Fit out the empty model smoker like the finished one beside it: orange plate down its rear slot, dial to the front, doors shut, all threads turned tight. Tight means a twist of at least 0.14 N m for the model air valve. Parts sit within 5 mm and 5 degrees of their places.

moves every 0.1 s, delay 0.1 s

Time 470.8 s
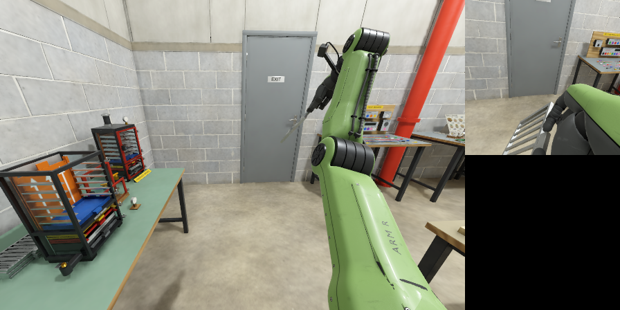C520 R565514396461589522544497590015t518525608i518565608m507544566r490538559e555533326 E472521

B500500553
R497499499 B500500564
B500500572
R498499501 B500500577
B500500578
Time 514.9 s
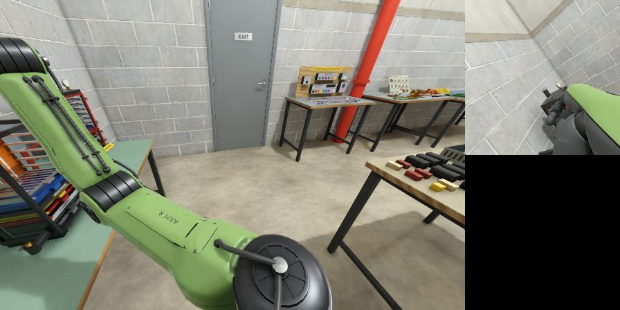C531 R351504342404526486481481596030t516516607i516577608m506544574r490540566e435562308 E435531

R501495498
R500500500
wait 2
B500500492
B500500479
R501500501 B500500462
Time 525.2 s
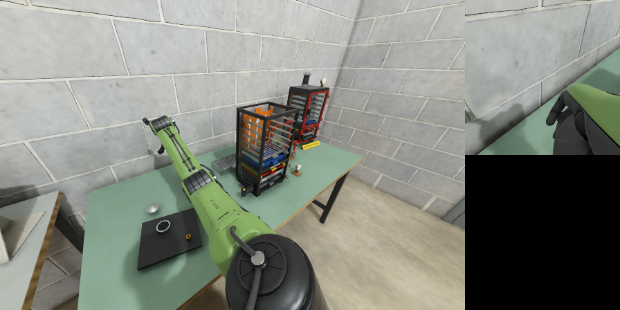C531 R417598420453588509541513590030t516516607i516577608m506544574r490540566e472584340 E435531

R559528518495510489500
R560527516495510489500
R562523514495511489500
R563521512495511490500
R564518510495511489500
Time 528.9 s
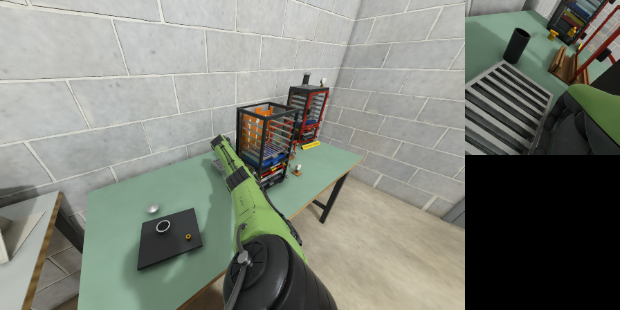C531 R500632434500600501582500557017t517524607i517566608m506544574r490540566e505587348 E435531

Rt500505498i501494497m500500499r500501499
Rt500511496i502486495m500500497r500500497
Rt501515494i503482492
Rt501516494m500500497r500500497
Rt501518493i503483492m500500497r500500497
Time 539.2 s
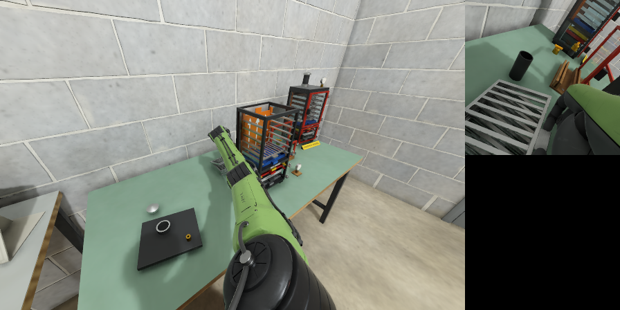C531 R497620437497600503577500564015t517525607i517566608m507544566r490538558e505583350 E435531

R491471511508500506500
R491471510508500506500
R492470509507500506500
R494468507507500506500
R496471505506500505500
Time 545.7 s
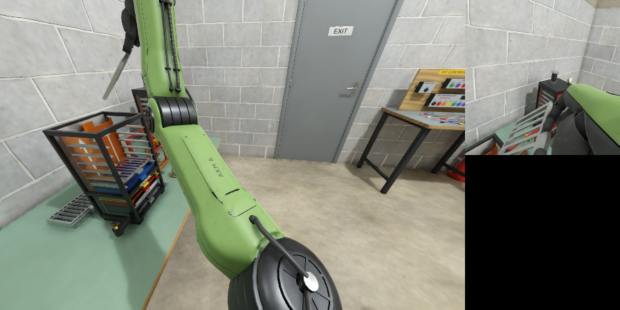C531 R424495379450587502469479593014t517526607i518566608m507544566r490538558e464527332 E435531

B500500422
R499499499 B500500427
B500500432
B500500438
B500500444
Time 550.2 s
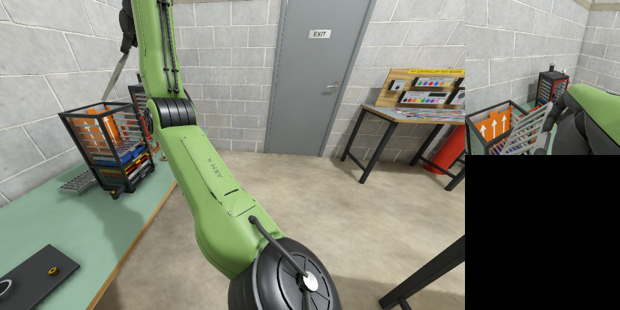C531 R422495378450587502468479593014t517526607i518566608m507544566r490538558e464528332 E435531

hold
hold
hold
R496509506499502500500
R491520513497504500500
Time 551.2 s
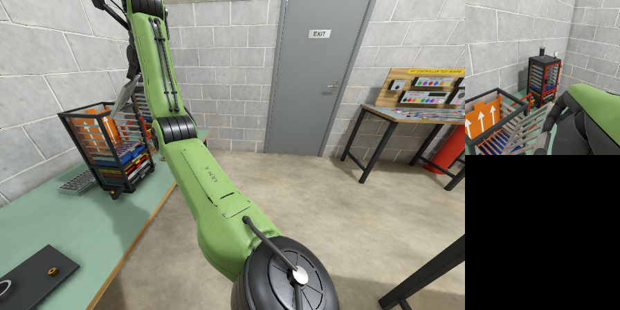C531 R415515390451587501481488598014t517526607i518566608m507544566r490538558e462539335 E435531

R490550524496510499500
R493551523496510499500
R495552522496510499500
R497551521496510499500
R499548518497509499500
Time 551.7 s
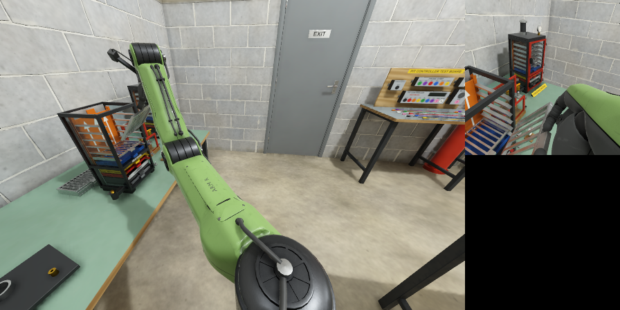C531 R411541402453588502499497600014t517526607i518566608m507544566r490538558e463555339 E435531

R500538514498507499500
R501526509499505499500
R501513505
R501505502500501500500
R500501500
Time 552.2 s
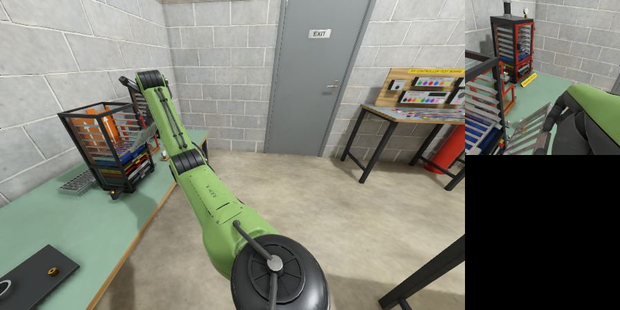C531 R411556408455589504508499600014t517526607i518566608m507544566r490538558e465565340 E435531

hold
hold
hold
hold
R500499499
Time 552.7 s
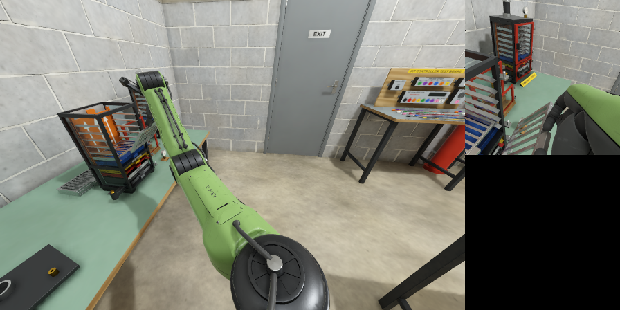C531 R411557408455589504508499600014t517526607i518566608m507544566r490538558e465566340 E435531

hold
R500499499
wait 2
R492500501500500502500
R485501502501501505500
R480502503501501506500
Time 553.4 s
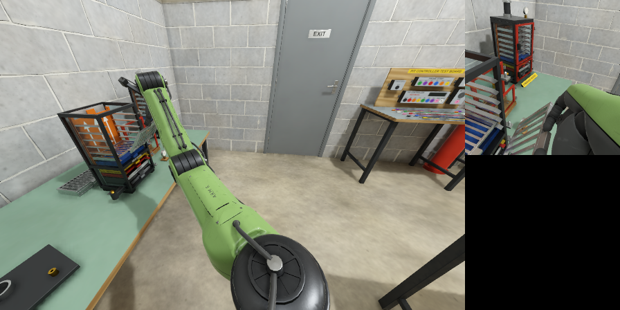C531 R409557408454588504508500600014t517526607i518566608m507544566r490538558e465565340 E435531

R480502503501501506500
R480502503500500506500
R481502502500500506500
R484500501500500505500
R488499501501500504500
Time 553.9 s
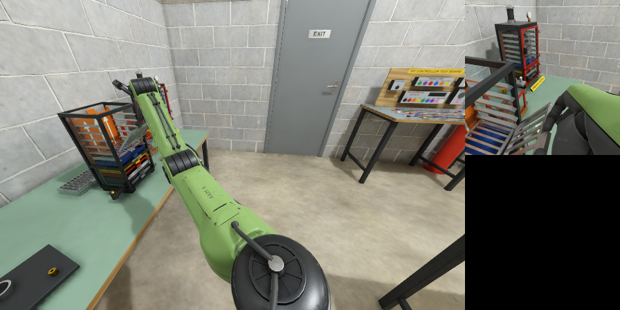C531 R399558409445583505509500600014t517526607i518566608m507544566r490538558e462564338 E435531

R493499501501500503500
R496499502
R498499502
R498499501500501502500
R498500500
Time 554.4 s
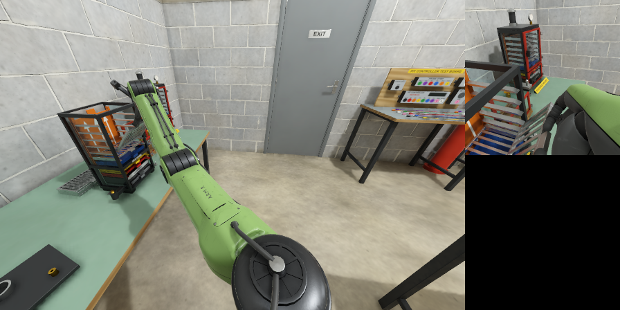C531 R396558410442582506509500600014t517526607i518566608m507544566r490538558e461563337 E435531

R497500499500501502500
R497499499500501502500
R497499499501501503500
R497499499501501503500
R497500499500501502500
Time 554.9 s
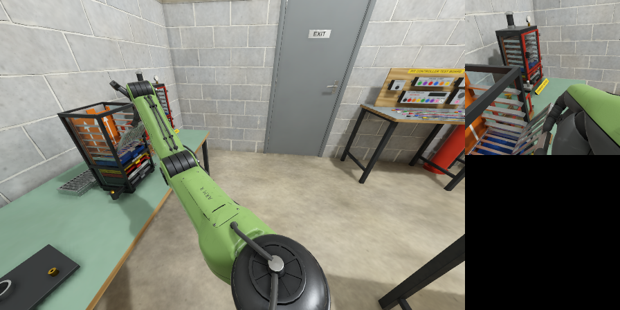C531 R395558410439579508512499599014t517526607i518566608m507544566r490538558e461565337 E435531

R497500499500501502500
R497501499500501502500
R497501499500501502500
R497501498500501502500
R498502498
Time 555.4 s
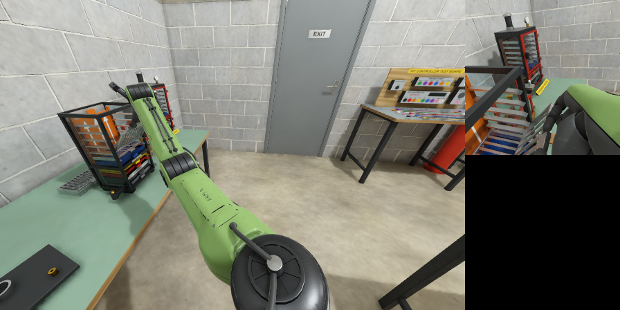C531 R393559410437577509513500599014t517526607i518566608m507544566r490538558e460566336 E435531

R500504499
R505507499500501498500
R509510498500500496500
R512514498499500494500
R513517498499500493500
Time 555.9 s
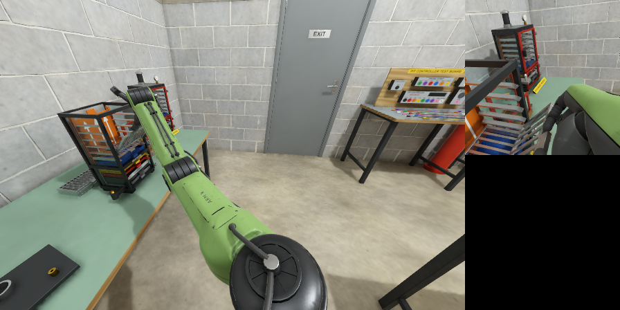C531 R395562409440579509514499599014t517526607i518566608m507544566r490538558e461570337 E435531

R512519498499500493500
R509517499499500495500
R505512499499500497500
hold
hold
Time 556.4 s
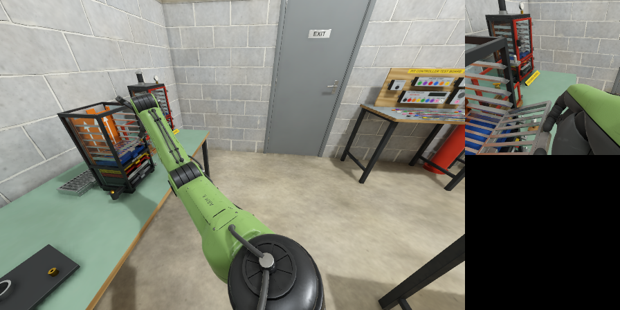C531 R400570409447584508515500599014t517526607i518566608m507544566r490538558e464575337 E435531

R501500500
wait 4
R500500500
R500501500
hold
hold
hold
R500509500500499498500
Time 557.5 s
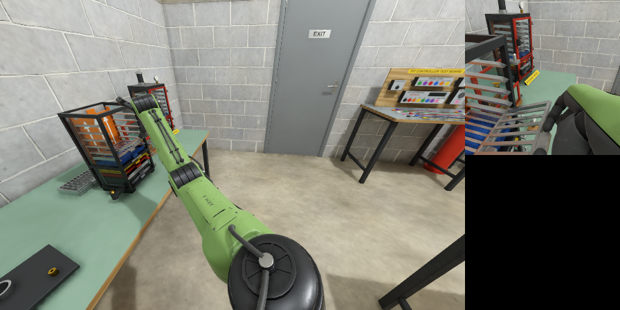C531 R400571409447584508515500599014t517526607i518566608m507544566r490538558e464575337 E435531

R500517500500499497500
R496522501
R491521501500500501500
R486517501501500503500
R483513502501500505500
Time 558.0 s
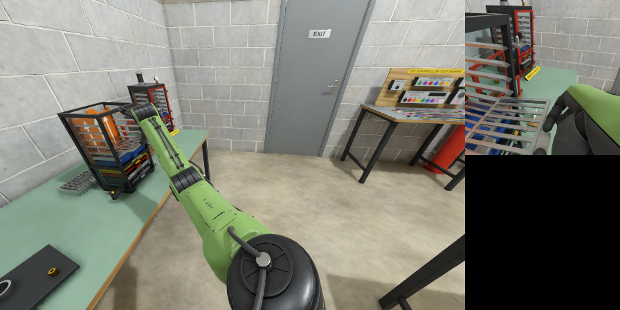C531 R398579409448585508514499599014t517526607i518566608m507544566r490538558e464579337 E435531

R481509502501500506500
R480506502501500507500
R481504502501500507500
R482503502501500507500
R483502502501500507500
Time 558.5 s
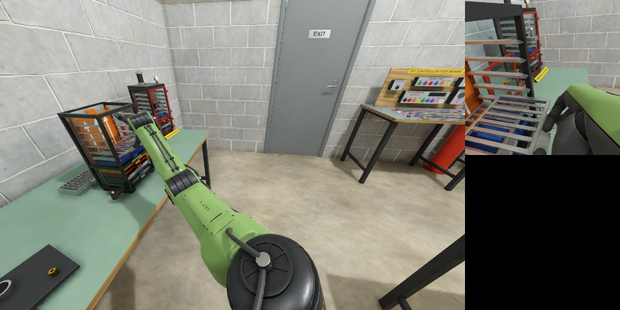C531 R388583410439579509514500599014t517526607i518566608m507544566r490538558e461580334 E435531

R484501502501500507500
R485500502501500506500
R485501502501500506500
R486501502501500506500
R487501501501500506500
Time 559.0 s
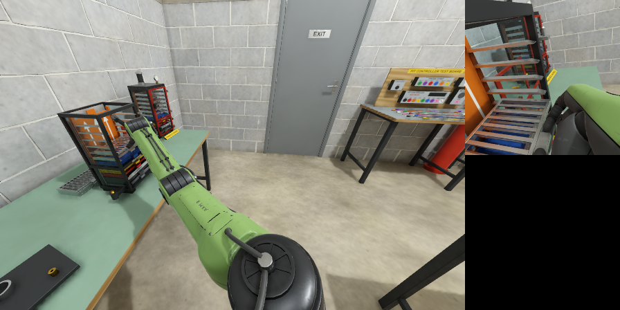C531 R380584412431571510514500599014t517526607i518566608m507544566r490538558e458578333 E435531

R487501501501500506500
R488502501501500506500
R493501501
hold
R499501500
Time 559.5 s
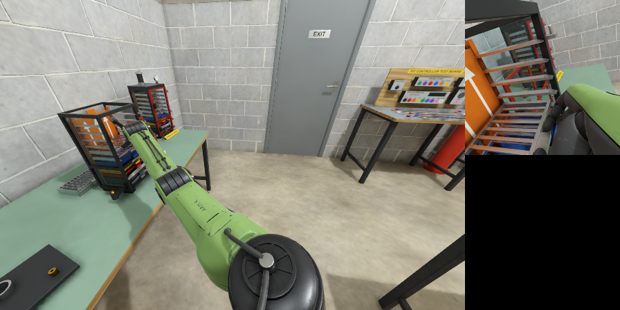C531 R374584412425565511514499599014t517526607i518566608m507544566r490538558e456576332 E435531

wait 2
Rt501513494i502486493
Rt500504498i501495498
Rt500499500i500501500
Rt500497500i500502500
Rt500496501i500504500
Rt500495500i500505500
Rt499493500i499509500m500500504r500501504
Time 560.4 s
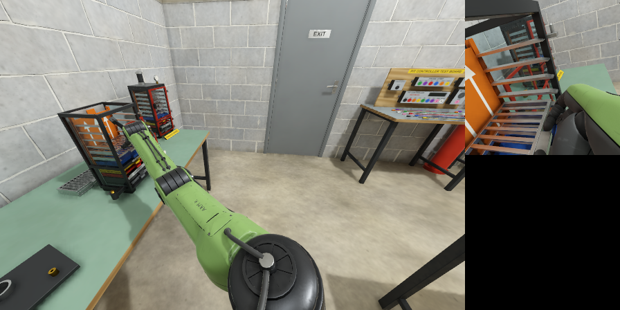C531 R374584412425565511514499599018t516523607i517568608m507544566r490538558e457576332 E435531

Rt499496499i499507499m500500506
Rt500498499m500500506r500501504
Rm500500504r500502504
hold
Rm500500502
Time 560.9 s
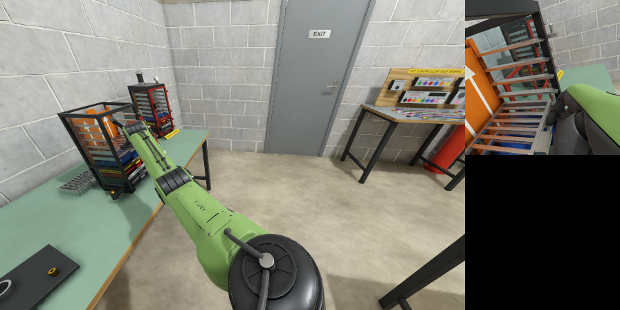C531 R374584412425565511514499599028t516517607i517577607m507544573r490539563e457576332 E435531

Rr500500501
Rr500500501
hold
R501500500
R505500500500501500500
R510500499500502499500
R514499498501502499500
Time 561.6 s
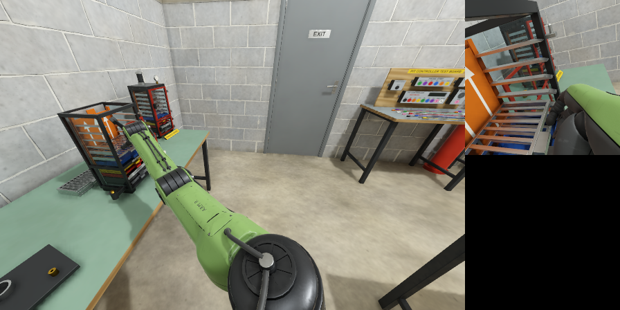C531 R375584412425565511515499599028t516517606i517577607m507544574r490540566e457577332 E435531

R517498497501503499500
R521496497501503499500
R523493497501504498500
R521493496502503498500
R517494496
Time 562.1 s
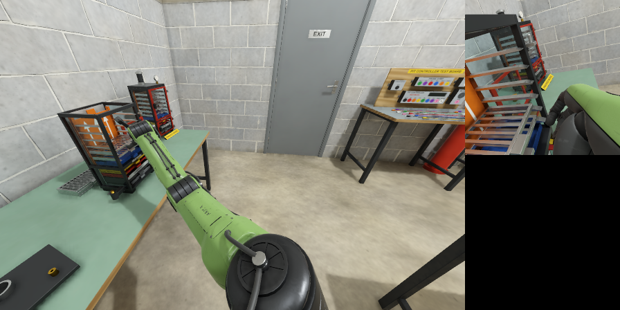C531 R384582411427567517520497598028t516517606i517577607m507544574r490540566e463586333 E435531

R509497497501501499500
hold
hold
hold
R499488499501500502500t500499500
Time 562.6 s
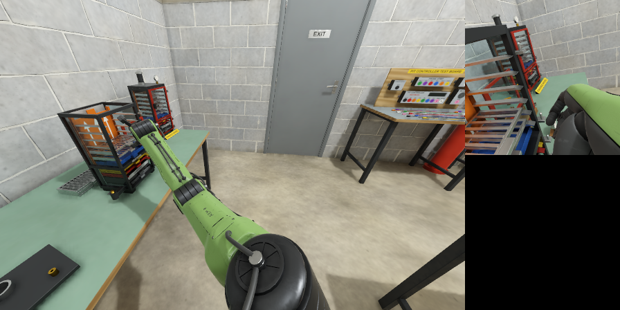C531 R389581410429567519522495597028t516517606i517577607m507544574r490540566e466589334 E435531

R499475497503500503500
R500460495505499505500
R501452494506499506500
R503446492507499507500
R504445491507499508500
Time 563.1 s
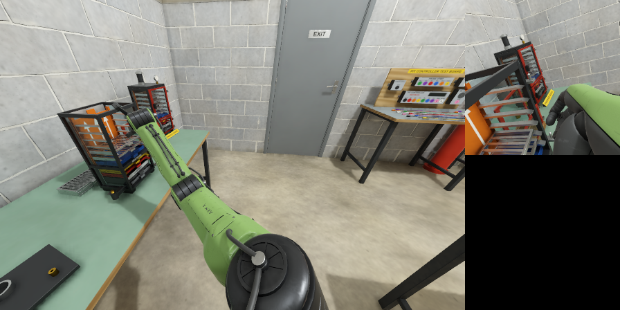C531 R389564409423560523521490597029t516517607i517577607m507544574r490540566e465585335 E435531

R506445490508499508500
R507446489508499508500
R509447487508499507500
R510447486507499507500
R512448485507499507500
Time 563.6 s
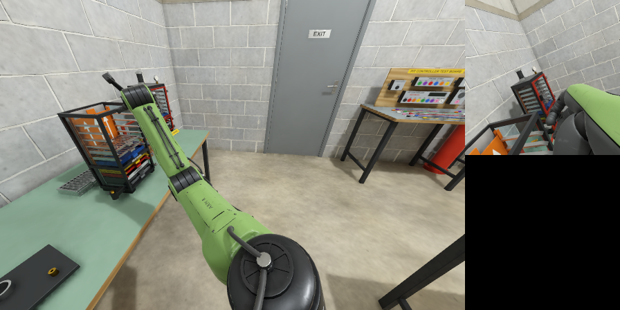C531 R393536403416546528521480596029t516517607i517577607m507544574r490540566e463578336 E435531

R513449484508499508500
R516450483508499508500
R517451483508499508500
R519451481508500508500
R520452480508500507500
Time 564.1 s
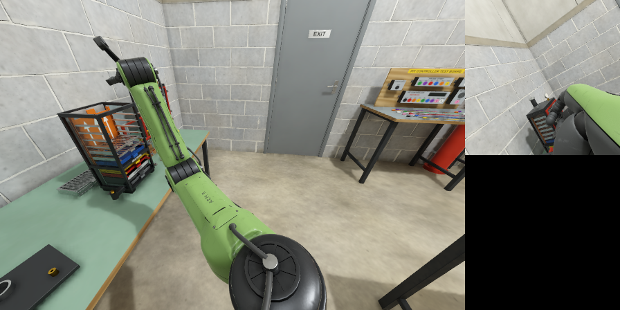C531 R400509395410530533524470592029t516517607i517577607m507544574r490540566e462571337 E435531

R521455479508500507500
R521458480507500507500
R518467484506500506500
R514477488504500504500
R507488493502500502500
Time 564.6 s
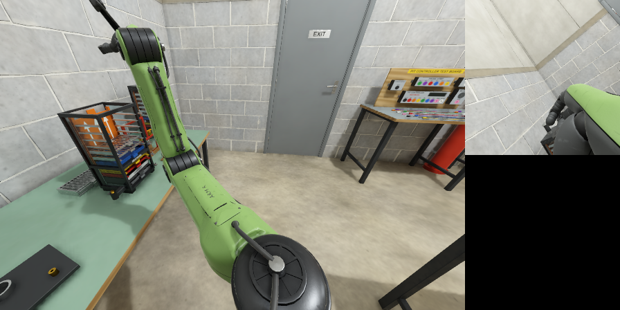C531 R410488386408515535527462588029t516517607i517577607m507544574r490540566e462564338 E435531

R502496497501500501500
hold
hold
hold
B500500492
B500500478
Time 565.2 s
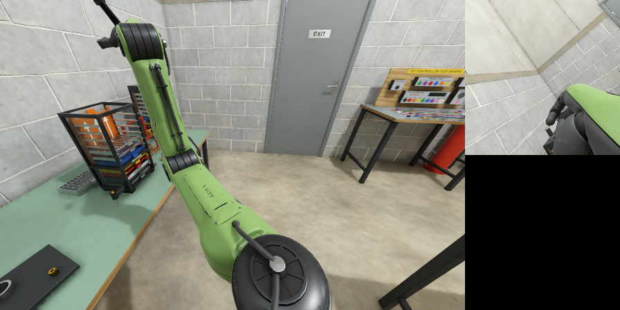C531 R412486385407514535528461588029t516517607i517577607m507544574r490540566e462563338 E435531

R501500501 B500500461
B500500446
R502499501 B500500435
R501499500 B500500427
B500500424
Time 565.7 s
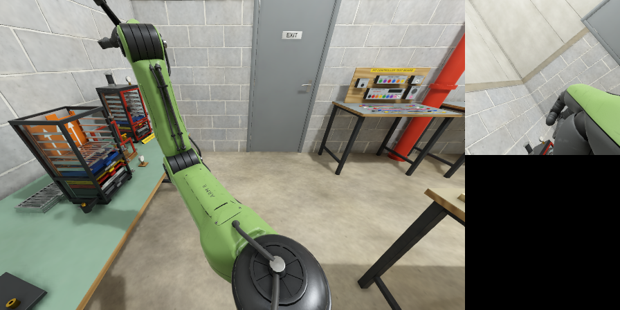C531 R412486385408514536528462588029t516517607i517577607m507544574r490540566e462563338 E435531

R501500500 B500500424
B500500429
R500500499500500500500 B500500437
B500500448
B500500462
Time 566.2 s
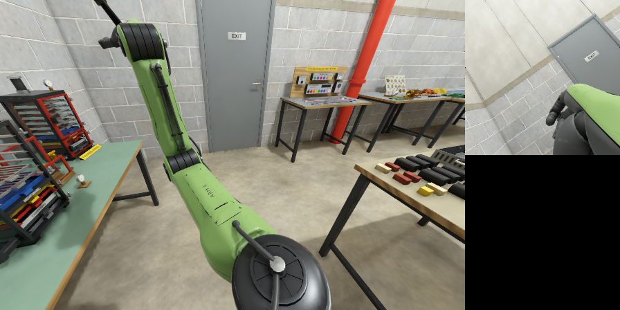C531 R412486385408514536528462588029t516517607i517577607m507544574r490540566e462563338 E435531

R499500499 B500500478
R498500499
hold
R498500499500500500500
hold
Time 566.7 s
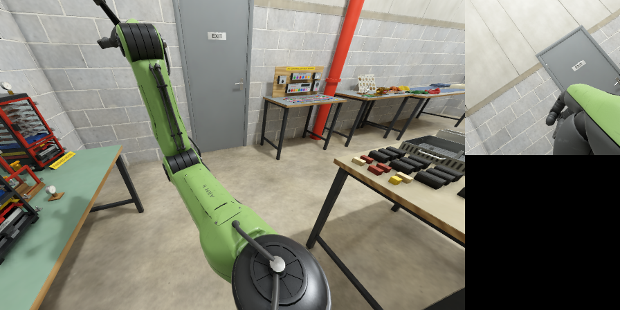C531 R412486385407514535528462588029t516517607i517577607m507544574r490540566e462563338 E435531

hold
hold
B503500500
B512500500
B527500500
